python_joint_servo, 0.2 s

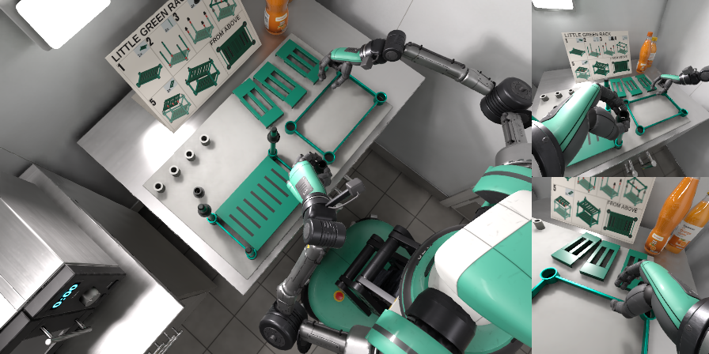R joints 61 62 -47 90 81 -55 28, 608 -288 65, 1 44 -90, 100 -1 0, 28, tips 15 26 124, 24 68 125, 6 68 125, -10 41 66, -21 39 59. L joints 58 25 -26 129 54 -95 72, 445 3 246, -3 -64 -77, -100 8 -3, 18, tips 15 -29 124, 23 -62 125, 6 -62 125, -10 -42 56, -22 -42 51. Torso joints 227. Base. Camera 382 273 1069, 17 -20 -97, -76 -65 0
right.servo_j([1.058, 1.089, -0.820, 1.572, 1.419, -0.955, 0.482])
right.gripper.move(0.028)
right.move_thumb(0.015, 0.026, 0.124)
right.move_index(0.024, 0.068, 0.125)
right.move_middle(0.006, 0.068, 0.125)
right.move_ring(-0.010, 0.041, 0.066)
right.move_little(-0.021, 0.039, 0.059)
left.servo_j([1.020, 0.438, -0.452, 2.244, 0.945, -1.659, 1.256])
left.gripper.move(0.018)
left.move_thumb(0.015, -0.029, 0.124)
left.move_index(0.023, -0.062, 0.125)
left.move_middle(0.006, -0.062, 0.125)
left.move_ring(-0.010, -0.042, 0.056)
left.move_little(-0.022, -0.042, 0.051)
torso.move(0.227)
base.move(0.000, 0.000, 0.000)

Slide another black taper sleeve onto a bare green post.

right.move_thumb(0.015, 0.025, 0.124)
right.move_ring(-0.010, 0.041, 0.067)
left.servo_j([0.954, 0.460, -0.460, 2.269, 0.916, -1.613, 1.239])
left.gripper.move(0.003)
left.move_thumb(0.016, -0.040, 0.121)
left.move_index(0.023, -0.057, 0.124)
left.move_middle(0.006, -0.056, 0.123)
left.move_ring(-0.010, -0.043, 0.055)
left.move_little(-0.021, -0.042, 0.051)
